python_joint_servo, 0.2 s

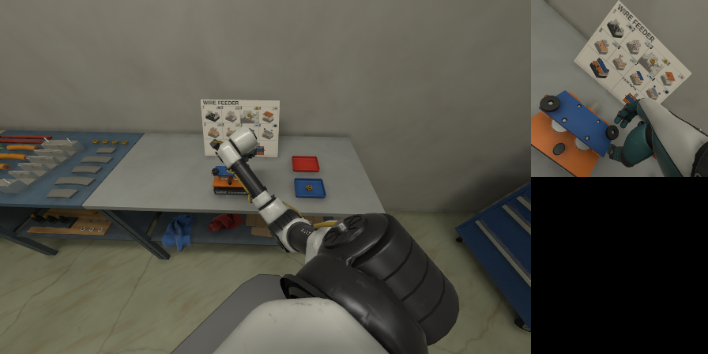R joints 26 15 94 -7 -90 34, 537 -382 142, 0 1 -100, 78 -63 0, 38, tips 15 21 125, 24 74 125, 6 73 125, -10 40 66, -21 39 60. Torso joints 432. Base. Head -43 47. Camera 52 -58 675, 50 -46 -73, -68 -74 0
arm.servo_j([0.461, 0.259, 1.641, -0.129, -1.573, 0.597])
arm.gripper.move(0.038)
arm.move_thumb(0.015, 0.021, 0.125)
arm.move_index(0.024, 0.074, 0.125)
arm.move_middle(0.006, 0.073, 0.125)
arm.move_ring(-0.010, 0.040, 0.066)
arm.move_little(-0.021, 0.039, 0.060)
torso.move(0.432)
base.move(0.000, 0.000, 0.000)
head.move(-0.744, 0.820)

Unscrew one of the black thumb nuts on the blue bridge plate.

arm.servo_j([0.539, 0.182, 1.504, -0.360, -1.645, 0.850])
arm.move_thumb(0.015, 0.020, 0.125)
arm.move_middle(0.006, 0.074, 0.125)
arm.move_little(-0.021, 0.039, 0.059)
